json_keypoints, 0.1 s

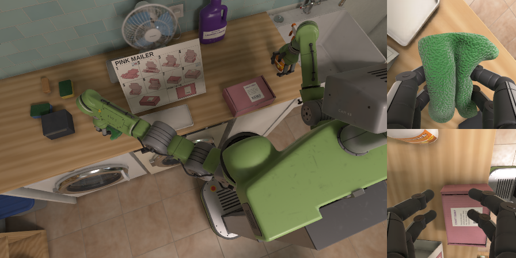R 508 -280 1093, 12 0 -99, -99 1 -12, 50, tips 18 -33 147, 18 33 147, -18 33 147, -18 -33 147. L 522 583 998, 0 0 -100, -64 77 0, 15, tips 18 19 145, 18 -12 145, -18 -15 146, -18 17 146. Base. Camera 10 376 2021, 34 -15 -93, -35 -94 2
{"right": {"points": [493.3, -279.7, 1211.6, 542.9, -280.0, 1096.9, 473.5, -279.2, 1088.2], "thumb": [18.3, -32.7, 146.6], "index": [18.4, 33.1, 146.6], "middle": [-18.4, 33.1, 146.6], "ring": [-18.4, -32.8, 146.8]}, "left": {"points": [521.6, 582.7, 1118.5, 510.5, 595.9, 998.5, 533.0, 569.1, 998.5], "thumb": [18.4, 19.1, 144.9], "index": [18.4, -11.9, 144.8], "middle": [-18.4, -15.1, 145.7], "ring": [-18.4, 17.5, 145.7]}, "base": [0.0, 0.0, 0.000]}

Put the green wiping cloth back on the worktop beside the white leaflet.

{"right": {"points": [493.3, -279.6, 1211.7, 542.9, -279.8, 1097.0, 473.6, -279.0, 1088.3], "thumb": [18.3, -32.7, 146.3], "index": [18.4, 32.8, 147.1], "middle": [-18.4, 33.4, 147.2], "ring": [-18.4, -33.4, 146.9]}, "left": {"points": [519.0, 571.3, 1121.0, 512.5, 578.6, 1001.0, 525.5, 563.4, 1001.0], "thumb": [18.4, 3.6, 138.9], "index": [18.4, 11.5, 133.2], "middle": [-18.4, 11.7, 132.8], "ring": [-18.4, -10.4, 133.3]}}
